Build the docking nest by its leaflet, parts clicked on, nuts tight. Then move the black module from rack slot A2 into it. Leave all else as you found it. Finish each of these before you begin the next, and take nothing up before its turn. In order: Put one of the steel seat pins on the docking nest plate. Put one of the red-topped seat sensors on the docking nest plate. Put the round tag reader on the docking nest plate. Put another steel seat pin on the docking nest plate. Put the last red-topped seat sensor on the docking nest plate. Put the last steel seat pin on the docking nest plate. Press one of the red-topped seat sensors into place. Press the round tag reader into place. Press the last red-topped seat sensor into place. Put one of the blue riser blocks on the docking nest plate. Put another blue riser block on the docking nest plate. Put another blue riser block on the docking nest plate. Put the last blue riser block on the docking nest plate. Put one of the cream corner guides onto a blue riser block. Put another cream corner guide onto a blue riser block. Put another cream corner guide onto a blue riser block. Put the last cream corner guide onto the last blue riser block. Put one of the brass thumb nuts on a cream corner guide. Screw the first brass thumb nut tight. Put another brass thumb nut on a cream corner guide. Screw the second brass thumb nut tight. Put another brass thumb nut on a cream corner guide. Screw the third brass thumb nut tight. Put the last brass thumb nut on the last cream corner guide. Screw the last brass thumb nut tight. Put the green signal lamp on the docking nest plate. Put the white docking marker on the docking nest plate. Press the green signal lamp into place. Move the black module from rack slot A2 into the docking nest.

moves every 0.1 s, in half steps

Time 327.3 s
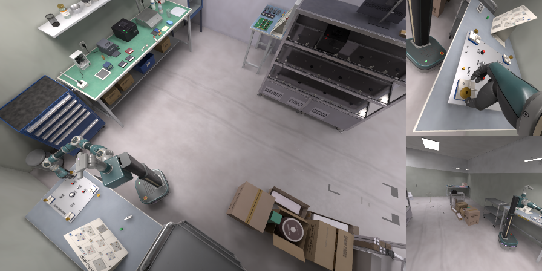C566 R175919326500600500571500430047t515514624i524576625m506577625r490541566l478540559e219858387

R511500512t505505500
R514498515
R518498513t505506500
R520500510t505507500
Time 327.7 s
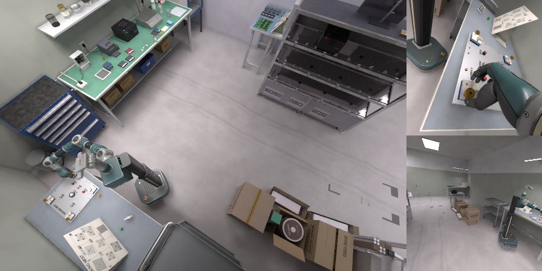C566 R176919329500600500571500430048t516513624i524576625m506577625r490541566l478540559e221858389

R523500504t505508500
R523498499t503509500
R522498493t501509499
R519500488t499508499
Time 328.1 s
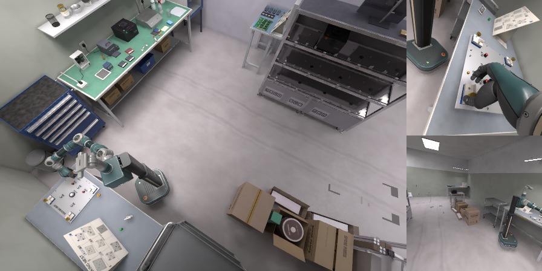C566 R180919330500600500571500429045t521517625i524576625m506577625r490541566l478540559e222858392

R516500485t497508499
R512498481t495507499
R507498480t494505499
R503498479t492503500
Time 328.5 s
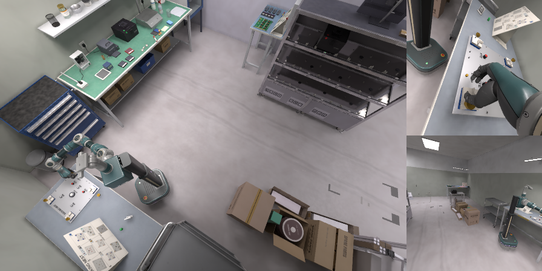C566 R182919327500600500571500429038t522523624i524576625m506577625r490541566l478540559e222858392

R497498479t491500500
R492500482t490497500
R488500486t491494500
R485500492t493492501
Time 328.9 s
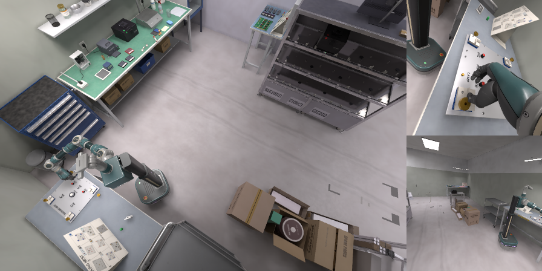C566 R180919324500600500571500429036t514526623i524576625m506577625r490541566l478540559e221858389

R486500495t495490501
R486500501t498490501
R486500506t500490501
R489498509t502493500
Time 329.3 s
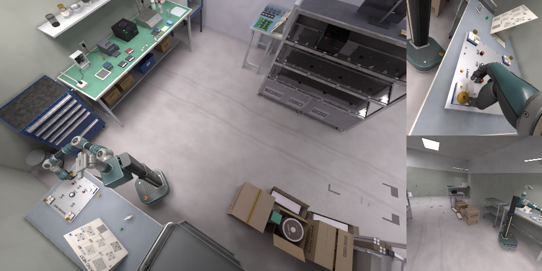C566 R177919324500600500571500429045t509517624i524576625m506577625r490541566l478540559e220859387

R493498510t504495500e498496496
R496498513t505498500e500494500
R499498516t505500500e502494504
R505498515t504502500
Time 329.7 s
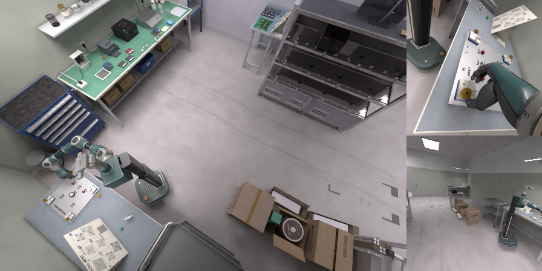C566 R175919327500600500571500429049t512513624i524576625m506577625r490541566l478540559e220858387

R508498515t504503500
R515498513t504504500
R518498510t503505500
R520498505t503506500
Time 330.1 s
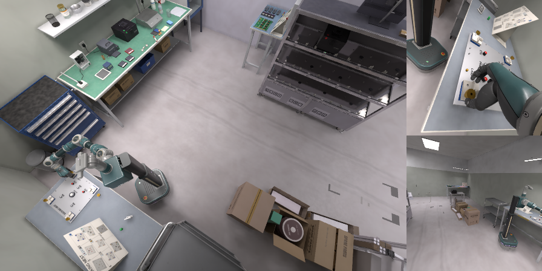C566 R177919329500600500571500429049t514512624i524576625m506577625r490541566l478540559e221857390

R520500502t503507500
R521498495t503508500
R521498489t502509500
R518498486t500510500
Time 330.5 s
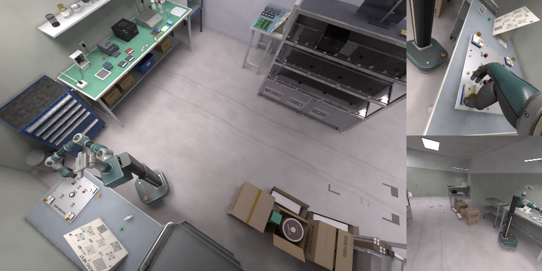C566 R180919330500600500571500429049t518512625i524576625m506577625r490541566l478540559e222857393

R515498484t498511499
R510498480t496510499
R504498477t495508499
R499498477t493505499
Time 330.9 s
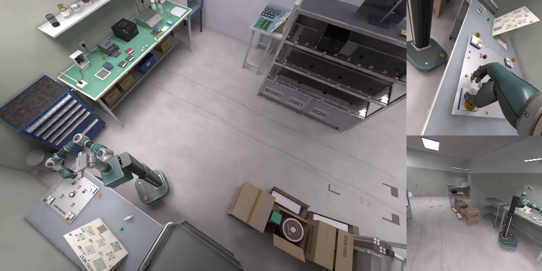C566 R182919327500600500571500429039t521522624i524576625m506577625r490541566l478540559e222858392

R493498478t491501500
R489500482t491497500
R485500489t492495500
R487500496t496493500
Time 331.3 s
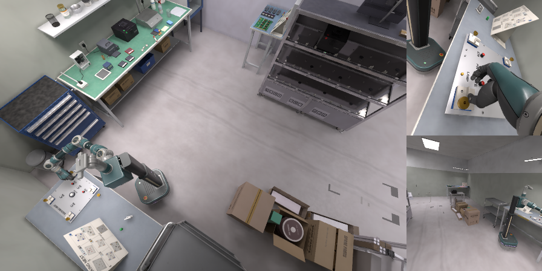C566 R179919323500600500571500429037t512525623i524576625m506577625r490541566l478540559e220858388

R487498499t498492501
R488498505t500491501
R488498508t502493501
R491498510t504494500
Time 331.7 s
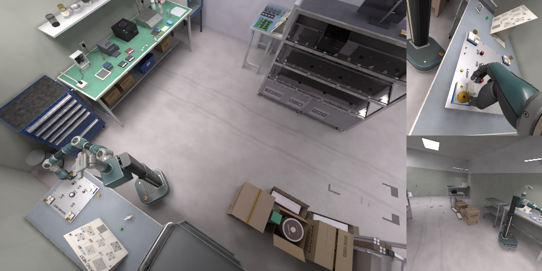C566 R176919324500600500571500429043t510518624i524576625m506577625r490541566l478540559e219858386

R494498513t505494500
R499500516
R504500517t506498501
R508498515t505501501
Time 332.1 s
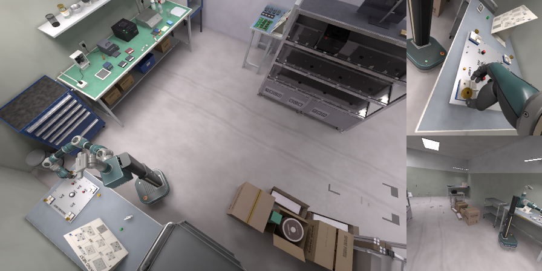C566 R175919327500600500571500429049t513512624i524576625m506577625r490541566l478540559e220858387

R512498514
R515498511t504504500
R519498506t502505500
R520498502t502506500
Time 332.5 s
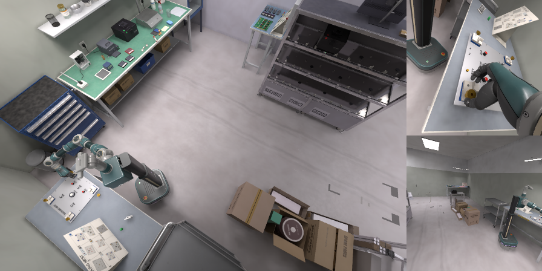C566 R177919330500600500571500429050t516512625i524576625m506577625r490541566l478540559e221858390

R523498499t502507500
R521498492t501508499
R519498488t500509499
R515498484t499510499
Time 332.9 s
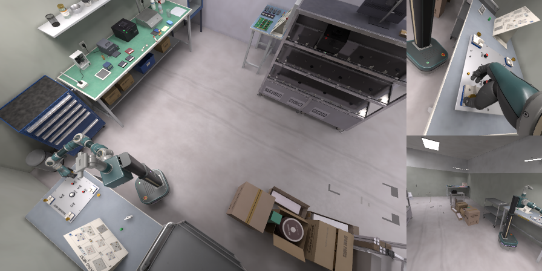C566 R181919329500600501571500429048t519514625i524576625m506577625r490541566l478540559e222858393

R510498480t497510499e495496493
R506498476t495509499
R500496476t493507499
R496498478t491504499
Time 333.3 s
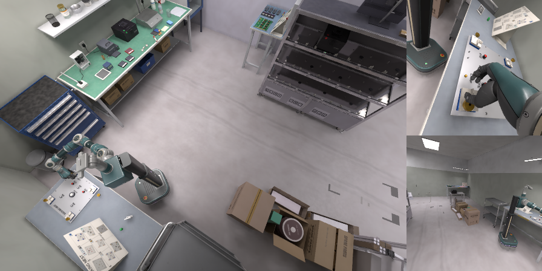C566 R182919325500600500571500429037t520525624i524576625m506577625r490541566l478540559e222857391

R489498482t490500500
R487500488t492496500
R484498494t495494501
R487498499t498493501
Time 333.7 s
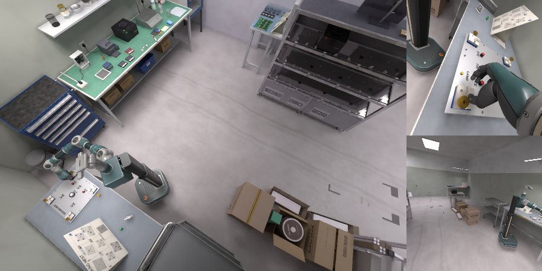C566 R179919323500600500571500429038t511524624i524576625m506577625r490541566l478540559e220858388

R487498502t500492501
R489500506t502493500
R489500509t503494500
R492498515t504494500
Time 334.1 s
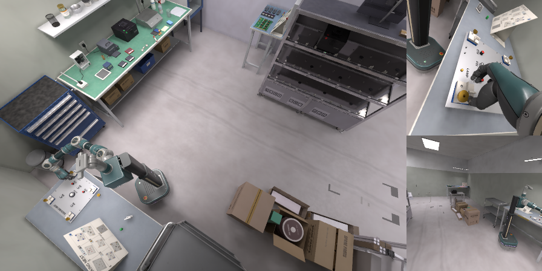C566 R176919324500600500571500430043t510518624i524576625m506577625r490541566l478540559e219858386

R497498516t504494501
R501498511t505496501
Rt506497501
Rt506500500
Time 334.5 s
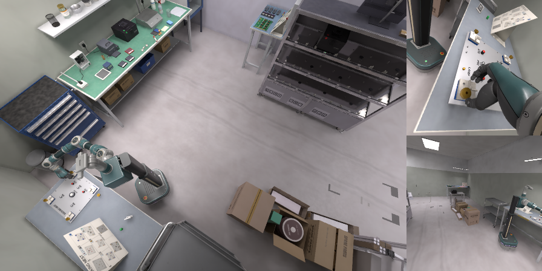C566 R175919327500600500571500429049t514513625i524576625m506577625r490541566l478540559e220858387

Rt505502500
Rt504503500
R504498501t503504500
R506498508t503505500
R509498514t503506500
R514500515t503507500
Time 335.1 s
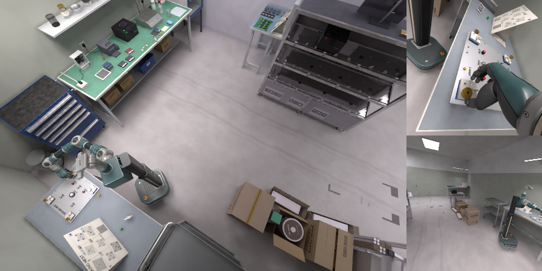C566 R175919328500600500571500430048t515513625i524576625m506577625r490541566l478540559e220858388

R518498510t503507500
R522498506t503507500
R523498502t503508499
R522498496t503510499
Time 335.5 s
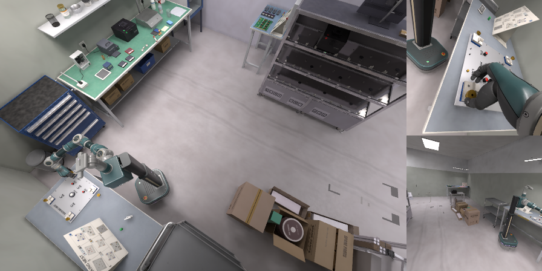C566 R177919330500600500571500429049t516513625i524576625m506577625r490541566l478540559e222858392

R521498492t502511499
R519498485
R516498482t498510499
R510498480t496508499
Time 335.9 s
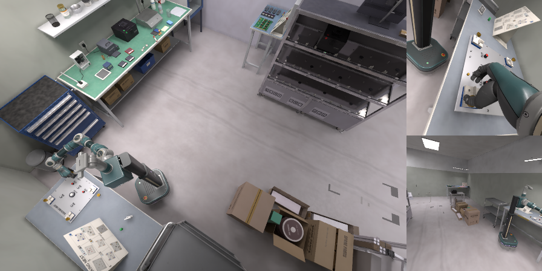C566 R181919329500600501571500429042t521519624i524576625m506577625r490541566l478540559e222858393

R505498480t494506499
R500498479t493503499
R495498479t492499500
R491498484t492496500
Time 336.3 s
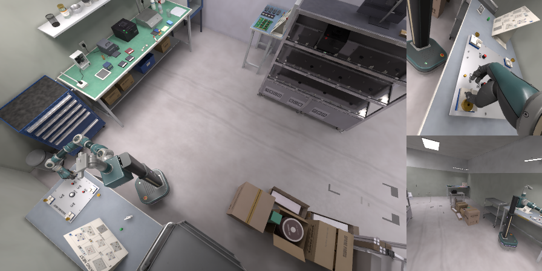C566 R182919325500600500571500429035t518526623i524576625m506577625r490541566l478540559e221858390

R488498489t493493501
R487498494t496492501
R486498498t498491501e492494485
R485500502t500490501
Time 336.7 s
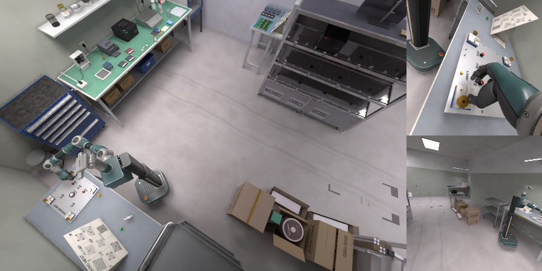C566 R178919323500600500571500430039t511523624i524576625m506577625r490541566l478540559e220858387

R486498501t502491501
R488494489t503493501
R485492492t503494500
R481494512t503499500
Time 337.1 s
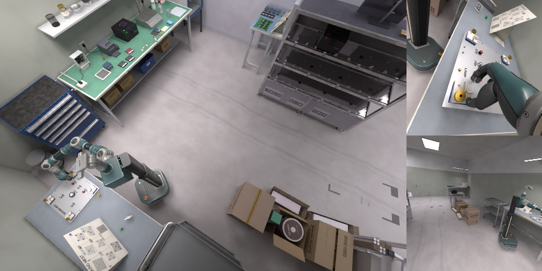C566 R175919322500600500571500429048t513513625i524576625m506577625r490541566l478540559e218858384

R488498535t502503500
R502498545t501504500
R511500539
R506502527
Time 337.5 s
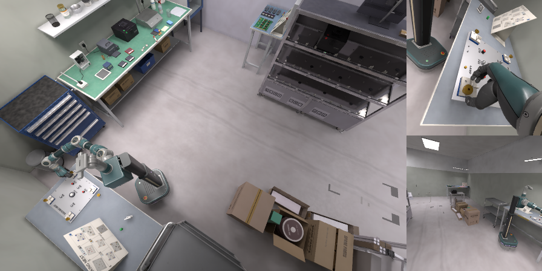C566 R174918330500600500571500429045t515516624i524576625m506577625r490541566l478540559e220858388

R499504510
R499502501
R501500499
hold
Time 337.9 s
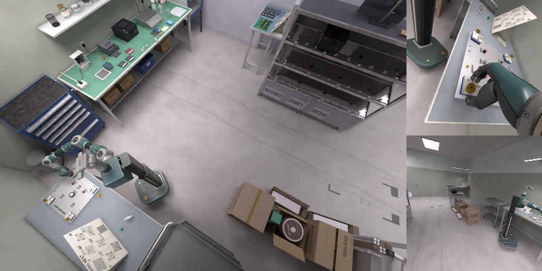C566 R173919331500600500571500429045t515517624i524576625m506577625r490541566l478540559e220858388

hold
hold
R506500500
hold
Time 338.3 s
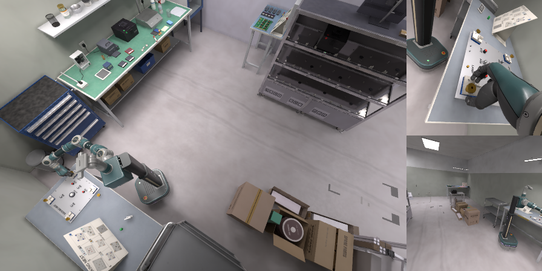C566 R173919332500600500571500429045t515517624i524576625m506577625r490541566l478540559e220858388

R506500500
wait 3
Rt500505500i500495500m500495500
hold
Rt500505500i500495500m500495500
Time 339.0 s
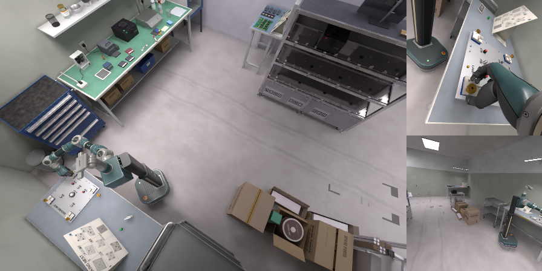C566 R173919332500600500571500429038t515520624i524573625m506573625r490541566l478540559e220858389

Rt500504500i500495500m500495500
Rt500504500i500495500m500495500
Rt500504500i500494500m501495500
Rt500505500i500494500m501495500
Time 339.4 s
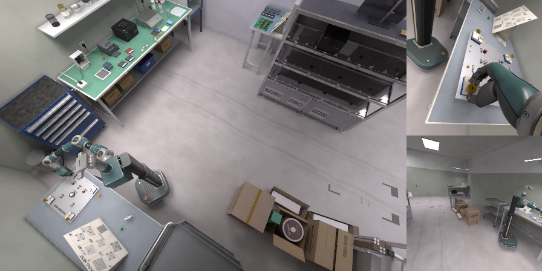C566 R173919332500600500571500429027t515525625i524566626m506567625r490541566l478540559e220858389

Rt500505500i500494500m500495500
Rt500505500i500494500m500495500
Rt500500499i499499500m500495500
Rt500508498i499495499m500497499
Rt502523493i498489496m499492496r500500497l501500498
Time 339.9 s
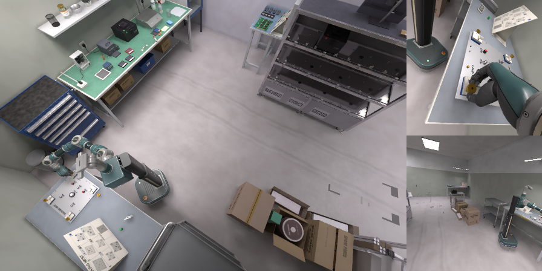C566 R174919332500600500571500429021t515526624i524562626m507562626r490541566l478540559e220858389

Rt504534486i497483493m499486492
Rt503528490i497486494m499489494r500500497l501500497
Rt504527490i497485495m499488495r500500497
Rr500500497l500500498
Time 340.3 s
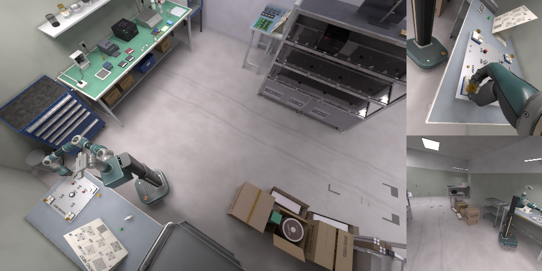C566 R173920332500600500571500429018t514529624i524562625m506561625r490541563l479540556e220858389

Rr500500497l500500498
R504498498
Ri498484494r500500497l500501498
R504498498500504500500
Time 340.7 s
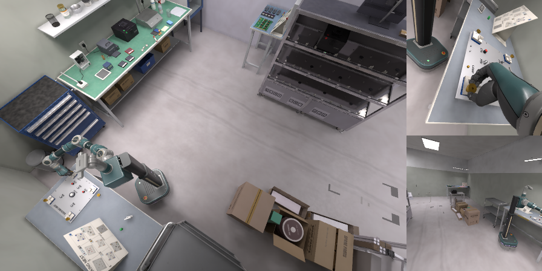C566 R173920332500600500571500429017t514529624i524562626m505561625r490540560l479540554e220858389

R504498498500524500500r500501497l500501498
R504498498499548501500
R504498498500570503500t505529489l500501498e532488561
R504498498500582500500t505528490r499501499
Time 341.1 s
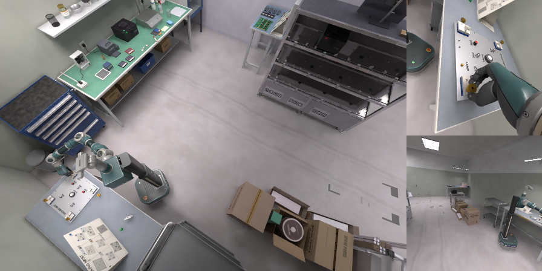C566 R173920332500600501541501409017t514529624i525561626m505561625r490541557l478541551e224857396

R504498498500588500500t506531488i496484494m500487494
R504498498500590500500t506535486i496482493m500486493r500502499
R504498498499590501500t507538483i496480492m500484492
R504498498499588501500
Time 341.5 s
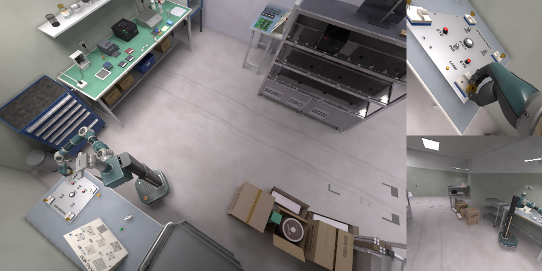C566 R173920332500600501488501401017t512529624i525560625m506561625r490543556l478542551e232853408

R504498498499572501500t509538483
R503496497499554501500
R503496497500530500500
Rt513538482m499483491
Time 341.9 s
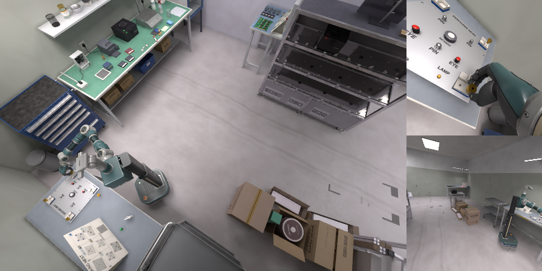C566 R173920332500600500451500413016t509529624i526559625m506562625r490543556l478542551e236851412

hold
hold
R504498498501516501500t514538483i494482492
R504498498501532501500
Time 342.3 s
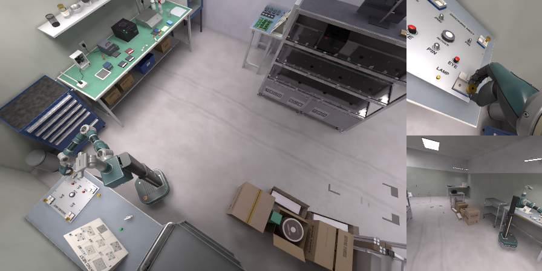C566 R173920332500600500445500416017t511529624i524560626m506561625r490543556l478542551e236851413

R504498498500546500500
R503498500500552500500e500494500
R501498499500548500500t514538482
R501496499501536501500
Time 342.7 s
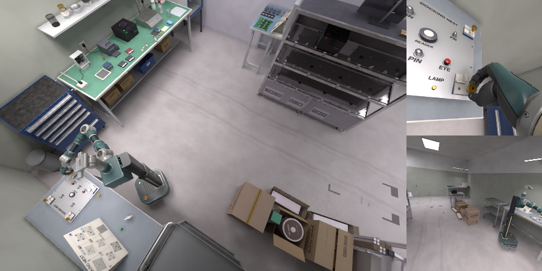C566 R173920332500600500422500438017t511529624i522561626m505562625r490543556l478542551e237850413

R501496499501520501500
hold
Rt504536484m500482491
hold
hold
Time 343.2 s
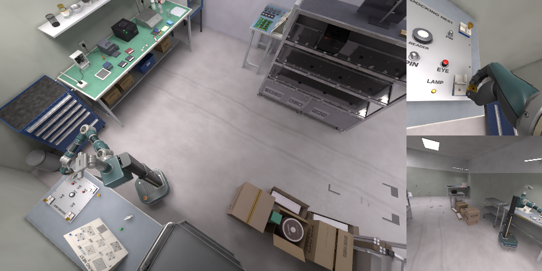C566 R173920331500600500419500442015t520531624i522560625m506562625r490543556l478542551e236851413

R501498501500518500500t502535484
R501498501500534500500
R501498501500546500500
R500498503501552501500
